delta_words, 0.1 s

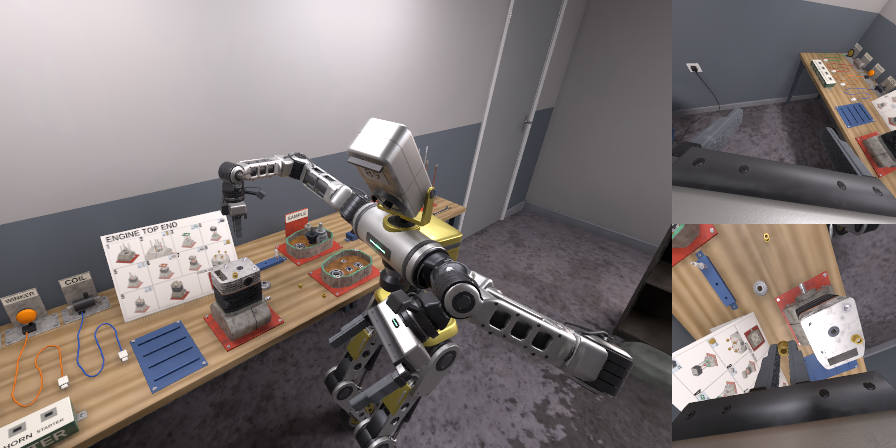R -304 596 1034, 0 100 0, 44 0 -90, 13. L 36 472 395, -79 58 -22, -27 0 96, 110. Base. Camera 893, 2 47 88, 100 -4 0

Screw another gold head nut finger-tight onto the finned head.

R right 10 down 22 near 43 tipnear 1 ccw 16 close 13 L right 0 B500500500
